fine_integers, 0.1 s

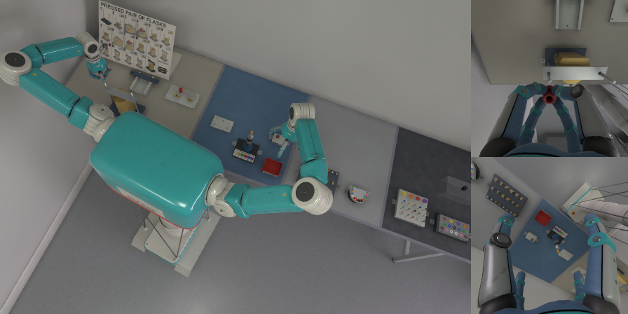R 338 -363 1281, 0 0 -100, 0 100 0, 126, tips 0 -73 123, 72 0 123, 0 72 123, -72 0 123. L 293 517 1107, -1 -1 -100, 80 -60 0, 15, tips 0 14 123, 14 0 123, 0 -15 123, -14 0 123. Base. Camera -293 -350 2419, 38 10 -92, 47 -88 10
33769,-36324,128145,-3,-31408,-3,12610,0,-7257,12321,7243,0,12326,0,7239,12327,-7240,0,12327,29345,51718,110746,28048,14094,-115,1507,0,1361,12265,1420,0,12305,0,-1486,12269,-1427,0,12301,0,0,0

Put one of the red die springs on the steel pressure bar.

33751,-36326,128146,-4,-31412,-3,12610,0,-7253,12323,7235,0,12329,0,7235,12329,-7235,0,12329,29324,51697,110337,28048,14097,-114,7,0,455,11772,9,0,11587,0,-187,11582,-119,0,11676,5,1,3
